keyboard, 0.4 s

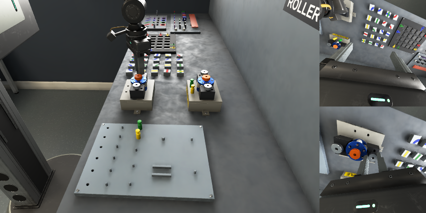R -81 360 686, 0 100 0, -44 0 90, 24. L -13 117 875, 0 100 0, -3 0 100, 110. Base. Camera 449, -1 62 79, 100 2 0

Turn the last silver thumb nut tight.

R> d1 z15
